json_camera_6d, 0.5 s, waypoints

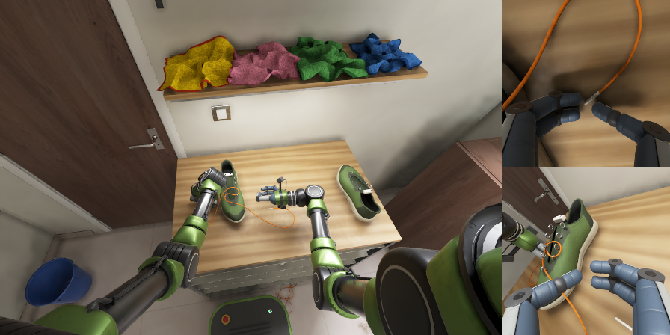R 37 111 932, -71 -9 69, 69 -23 68, 10, tips 0 -14 130, 12 13 131, -12 13 131. L -214 173 998, -1 60 80, -100 -7 5, 13, tips 0 16 129, 12 -15 131, -12 -14 130. Base. Camera 1787, 0 -60 -80
{"right": {"position": [0.037, 0.111, 0.932], "rotation": [-0.094, -0.969, -0.229, 0.694, -0.229, 0.683], "gripper": 0.010, "thumb": [0.000, -0.014, 0.130], "index": [0.012, 0.013, 0.131], "middle": [-0.012, 0.013, 0.131]}, "left": {"position": [-0.214, 0.173, 0.998], "rotation": [-0.086, 0.800, -0.594, -0.996, -0.073, 0.046], "gripper": 0.013, "thumb": [0.000, 0.016, 0.129], "index": [0.012, -0.015, 0.131], "middle": [-0.012, -0.014, 0.130]}, "base": [0.000, 0.000, 0.000]}

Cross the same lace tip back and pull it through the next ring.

{"right": {"position": [0.037, 0.111, 0.932], "rotation": [-0.094, -0.969, -0.229, 0.694, -0.229, 0.683], "gripper": 0.010, "thumb": [0.000, -0.014, 0.130], "index": [0.012, 0.014, 0.131], "middle": [-0.012, 0.013, 0.131]}, "left": {"position": [-0.214, 0.161, 0.982], "rotation": [0.019, 0.814, -0.581, -1.000, 0.006, -0.024], "gripper": 0.014, "thumb": [0.000, 0.016, 0.129], "index": [0.012, -0.015, 0.131], "middle": [-0.012, -0.015, 0.130]}, "base": [0.000, 0.000, 0.000]}
